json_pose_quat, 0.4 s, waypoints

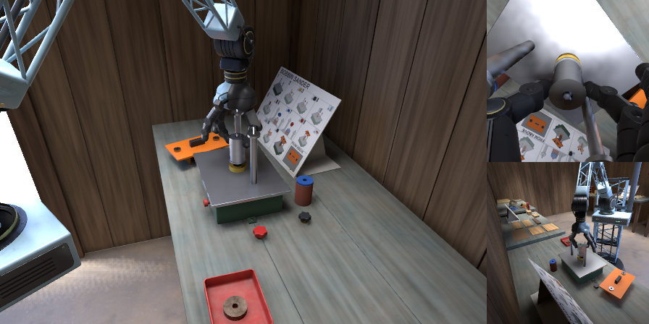R 700 1 199, 0 0 -100, -21 98 0, 38, tips 0 -32 175, 30 95 176, 0 29 177, -30 95 176. Camera 56 -635 663, 62 59 -52, 68 -73 -1
{"arm": {"position": [0.700, 0.001, 0.199], "rotation": [0.001, 0.105, -0.994, 0.001], "gripper": 0.038, "thumb": [0.000, -0.032, 0.175], "index": [0.030, 0.095, 0.176], "middle": [0.000, 0.029, 0.177], "ring": [-0.030, 0.095, 0.176]}}

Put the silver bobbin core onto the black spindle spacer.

{"arm": {"position": [0.700, 0.001, 0.197], "rotation": [0.000, 0.106, -0.994, 0.001], "gripper": 0.040, "thumb": [0.000, -0.033, 0.175], "index": [0.030, 0.094, 0.176], "middle": [0.000, 0.030, 0.177]}}
